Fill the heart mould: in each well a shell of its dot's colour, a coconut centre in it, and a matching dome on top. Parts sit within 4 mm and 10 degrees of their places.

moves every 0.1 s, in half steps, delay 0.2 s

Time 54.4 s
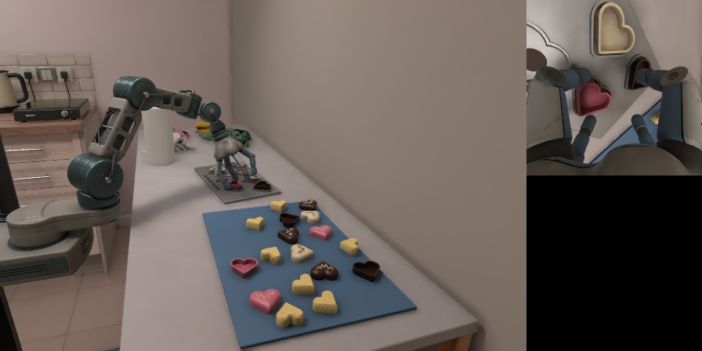C522 R477618548542590488542469415096t500441658i556500658m500556657r441500658e402537510

R503458487500496500500
R508450454500486500500e493478444
R513460417499474502500i501500500m500501500e491468406
R519476385500466500500e487464379
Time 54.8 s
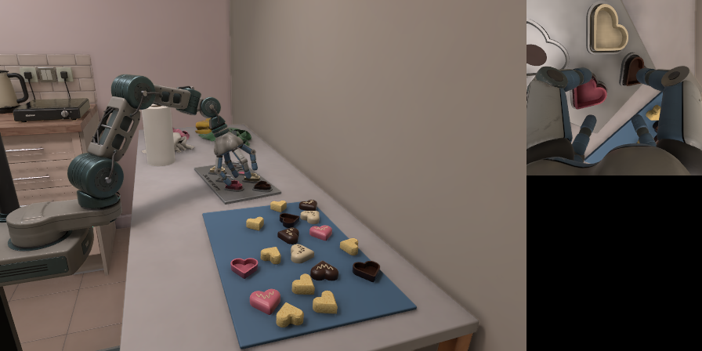C522 R478614547542590489543469415096t500442658i557500657m500557657r442500658e401536509

R518490374500460500500m500501500e484466371
R518498371500458500500
R517500368502458501500
R517500368502460501500
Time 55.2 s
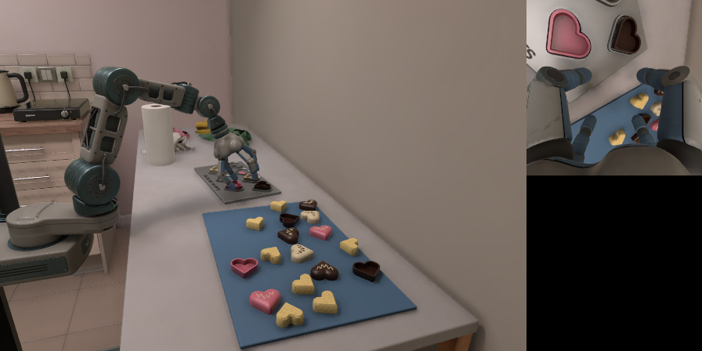C522 R481608526544590498561468427097t500442658i558500657m500557657r442500658e398529486

R516498370502460501500
R516498370500460503500
R517500368500458500500
R517500368500458500500
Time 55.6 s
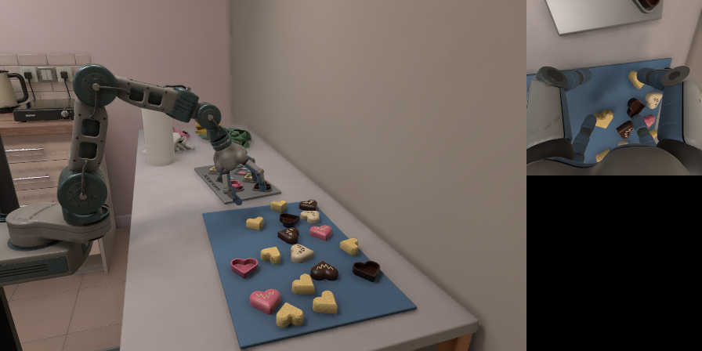C522 R485608496542590513582469451097t500442658i558500657m500558657r442500658e394526464

R515500368502460501500
R513500370502460501500
R514500373500460500500
R511502381500462500500
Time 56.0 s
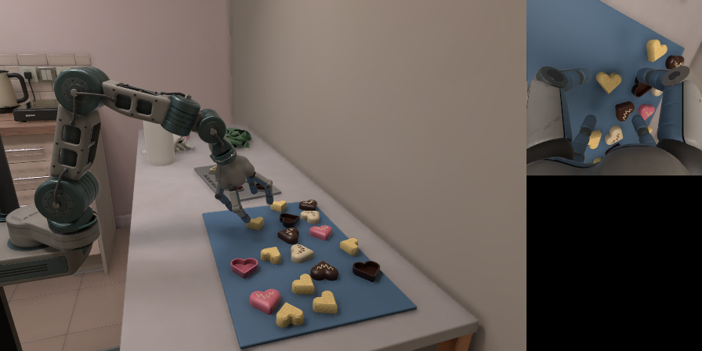C522 R487608472537590523592469474097t500442658i558500657m500558657r442500658e396527447

R510508396502468501500
R507518424502476501500
R505524454500486500500
R501516483500494500500
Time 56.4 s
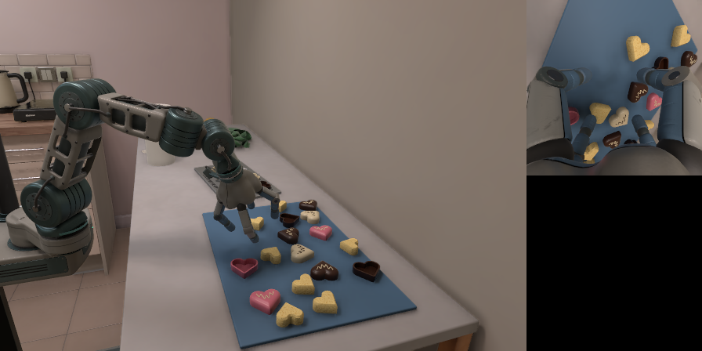C522 R490609445528590533595469502097t500442658i558500657m500558657r442500658e403532432

R501506496
R500500500500500500500
hold
hold
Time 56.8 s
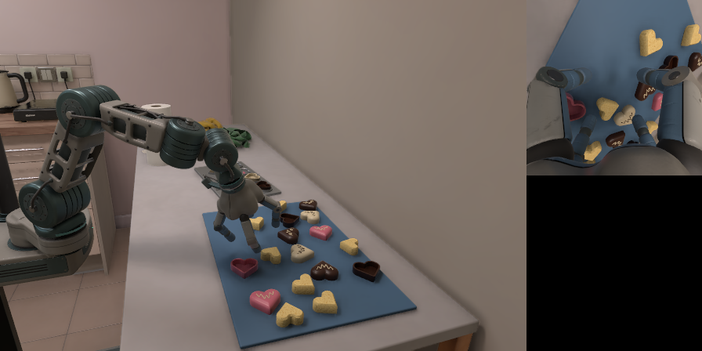C522 R490612441527590534595469506097t500442658i558500657m500558657r442500658e407535428

R500484500
R500464500
R500444500
R502434501
R502440501
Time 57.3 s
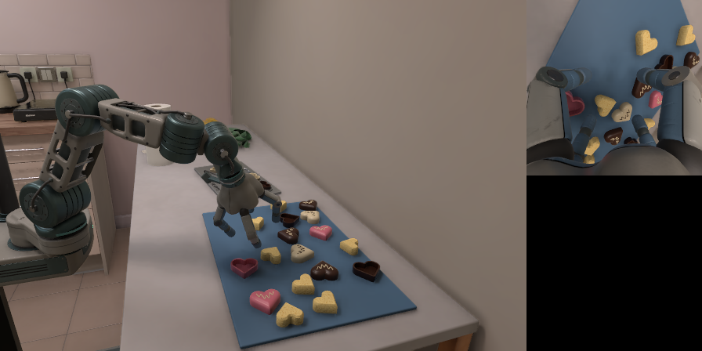C522 R490607441527590534595469506097t500442658i558500657m500558657r442500658e406535428

R500458500
R500478500
hold
hold
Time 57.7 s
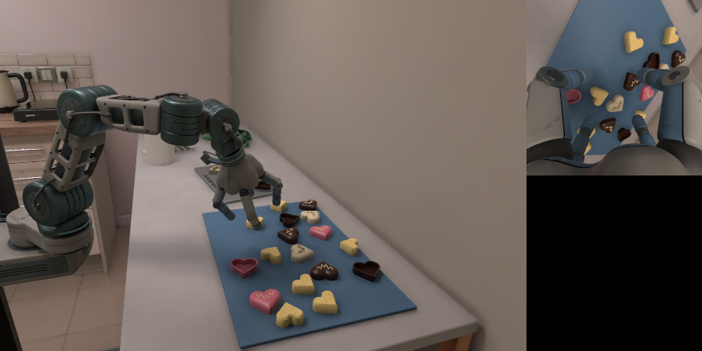C522 R490596441527590534595469506097t500442658i558500657m500558657r442500658e407535428

hold
hold
R510500519501498498500
R523500541503496497500
R541498566504496495500
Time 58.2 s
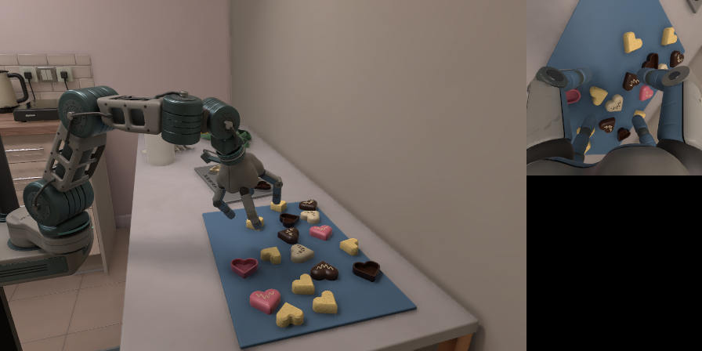C522 R490596441527590534595469506097t500442658i558500657m500558657r442500658e408536428

R552498584507494495500
R561500599508492494500
R567502607509492492500
R569510611511492493500
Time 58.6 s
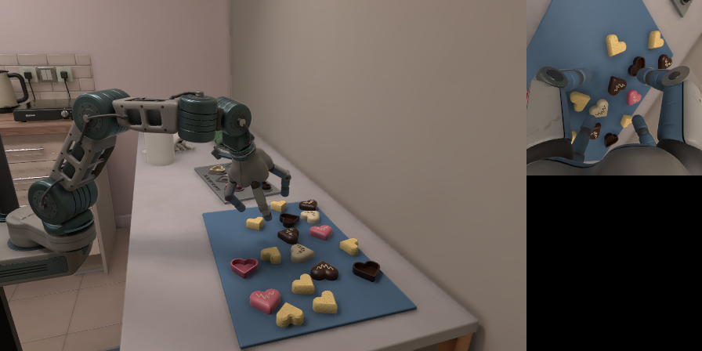C522 R496595451528589537594467508097t500442658i558500657m500558657r442500658e414538432

R565524605511492493500
R555548586508494494500e542542533
R540560561507496495500e519524521
R524560531e505510512
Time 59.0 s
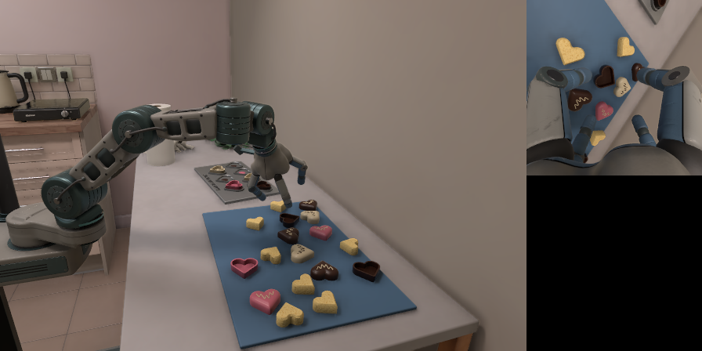C522 R511598476529584546592462512097t500442658i558500657m500558657r442500658e429549442

R511550512e496500502
R502530501500500497500
hold
hold
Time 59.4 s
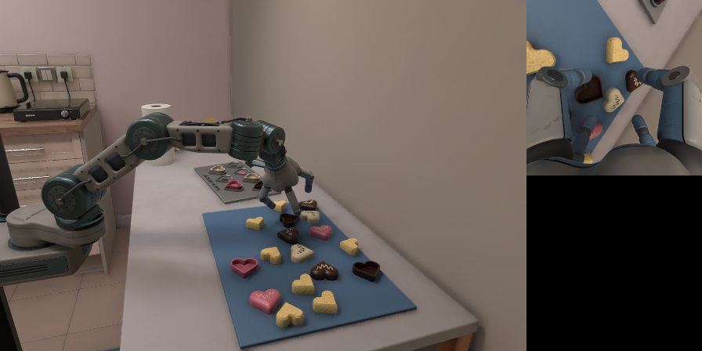C522 R517610486529582549591460512097t500442658i558500657m500558657r442500658e432553445

R502500501
hold
hold
R507502511
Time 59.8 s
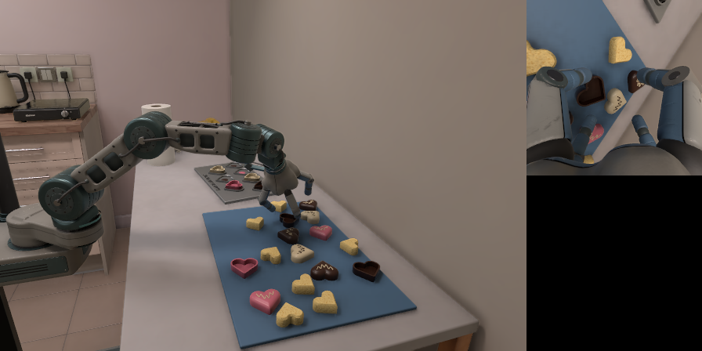C522 R517611485530582549590459513097t500442658i558500657m500558657r442500658e431552445

R513508522
R516522524
R513534519
R508534509
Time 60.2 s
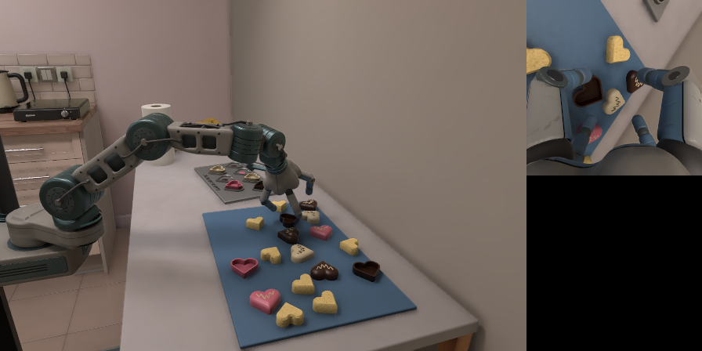C522 R518611486530582549590459512097t500442658i558500657m500558657r442500658e432553446

R502528504500500500500
R500516500
hold
hold
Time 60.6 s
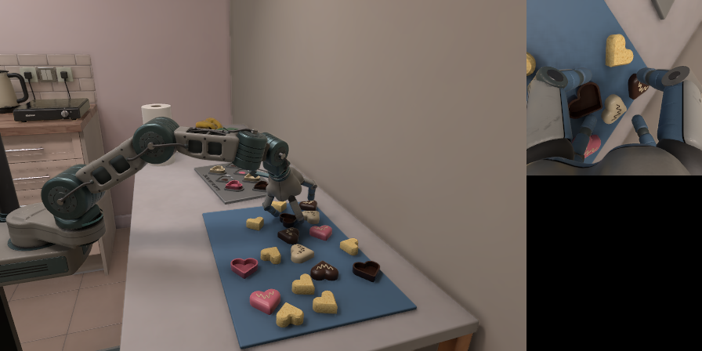C522 R520618490530582549591460513097t500442658i558500657m500558657r442500658e434556448

Ri499500500m500499500r501500500
Rt500504499i494500499m500494499r506500499
Ri495500500m500495500r505500500
Rt500505500i495500500m500495500r505500500
Rt500505500i496500500m500496500r504500500
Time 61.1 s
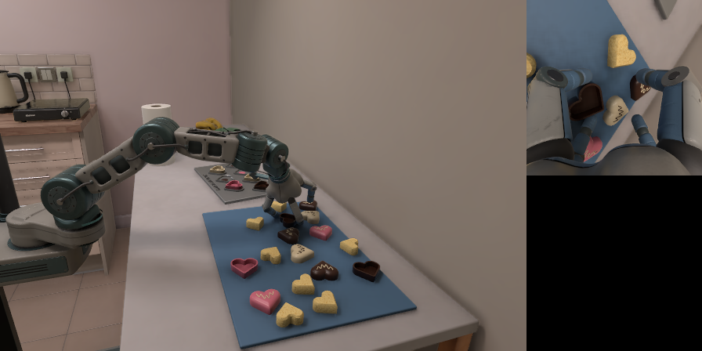C522 R520619490530582549591460513092t500444657i555500657m500555657r445500657e434556448

Rt500503500i496500500m500496500r505500500
Rt500503499i494500499m500494499r507500499
hold
Rt500505500i494500500m500494500r508500499
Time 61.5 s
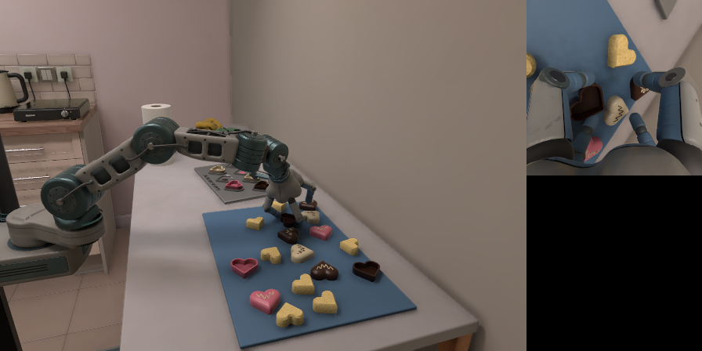C522 R520619490530582549591460513083t500448657i551500657m500550657r448500658e434556448

Ri496500500m500496500r507500499
Rt500505500
Rt500504499i501500500m500501500r505500499
Rt500503499i502500500m500502500r504500499
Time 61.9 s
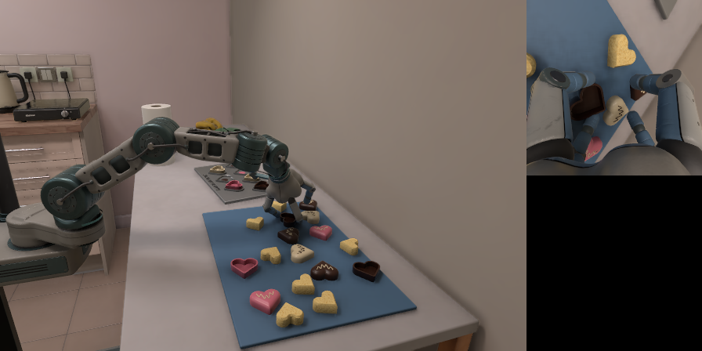C522 R520619490530582549591460513077t500448657i545500657m500545657r450500657e434556448

Rt500502500i503500501m500503501r503500500
Rt500504500i499500500m500499500r506500500
hold
R499488502r507500499
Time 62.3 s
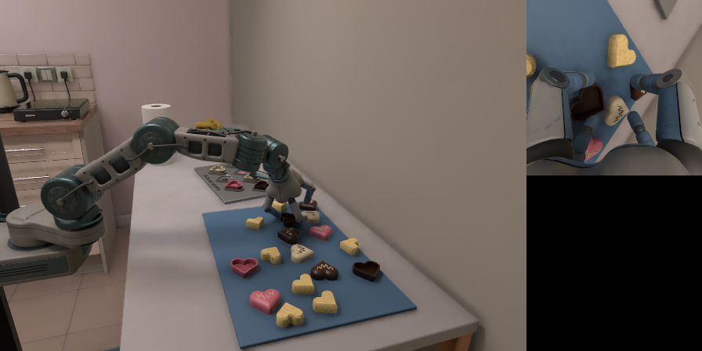C522 R520619490530582549591460513079t500448657i546500657m500546657r449500657e434556448

R499470502500502500500
R485456508500514500500
R465454517500530500500
R441462526500546500500
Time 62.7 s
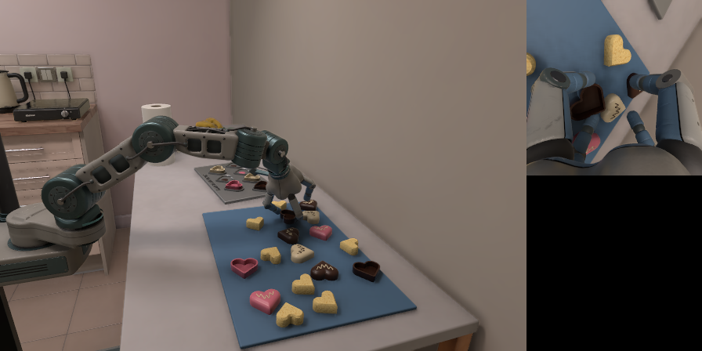C522 R520616490530582548591459512077t500449658i545500657m500544657r449500658e434555448

R429478529500556500500
R424492530499562502500
R421500528499564502500
R424502528497560500500
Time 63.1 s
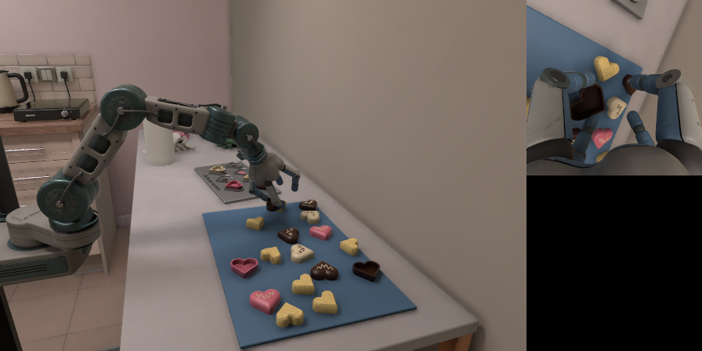C522 R508609495545582536589460480077t500449658i545500657m500544657r450500658e416537453

R432504524497554500500
R446508520499542502500
R463516516499530502500
R477516509499518502500
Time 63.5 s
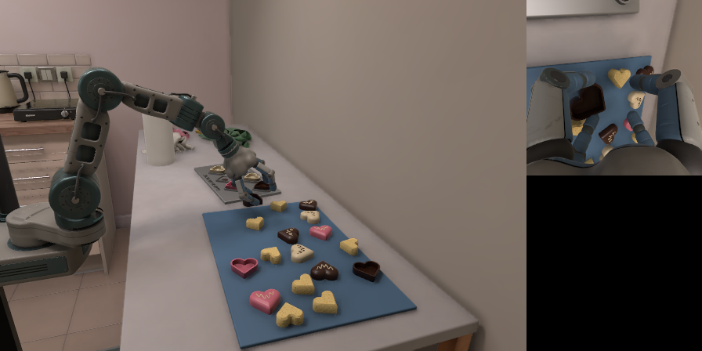C522 R494609500556582515574459446077t500449658i544500657m500544657r450500658e399528461

R490510505
hold
hold
hold
